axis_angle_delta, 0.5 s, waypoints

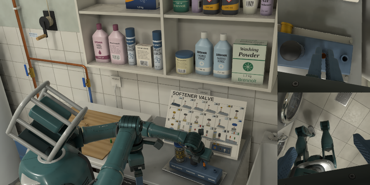R 311 -165 345, 0 0 -100, 0 -100 0, 110. L 674 131 96, 38 33 -86, 66 -75 1, 9. Base. Camera 212 -1007 1092, 14 88 -45, 98 -20 -9

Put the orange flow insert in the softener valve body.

right position: 0.0 0.0 0.0
left position: 0.1 0.0 -1.0; rotation: 0.52 0.86 0.03 0.5; gripper: 0.6
base: 0.0 0.0 0.0
